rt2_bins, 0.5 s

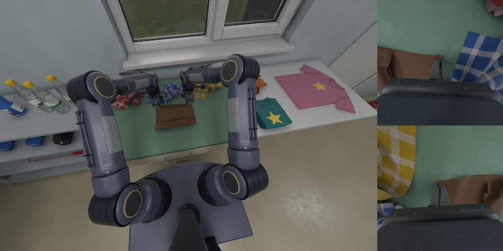R 573 -107 774, 0 0 -100, -100 0 0, 2. L 581 90 773, 0 0 -100, 100 0 0, 4. Base. Head -10 60. Camera 39 -12 1432, 49 -9 -87, -18 -98 0

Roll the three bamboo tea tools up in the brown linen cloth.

0 128 127 129 128 128 128 255 128 128 128 128 128 128 248 128 128 128 128 128
